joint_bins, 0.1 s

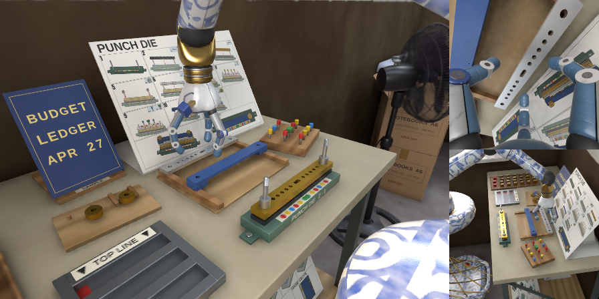R joints -14 59 -38 74 38 60 -32, 628 -70 842, 0 0 -100, 100 6 0, 81, tips 0 -49 147, 42 24 147, -42 25 147. Torso joints 519. Base. Camera 158 301 1126, 65 -61 -44, -69 -72 -2

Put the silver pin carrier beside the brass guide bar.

129 129 129 128 128 127 128 147 128 128 128 128 128 128 128 128 128 128 128 128 128
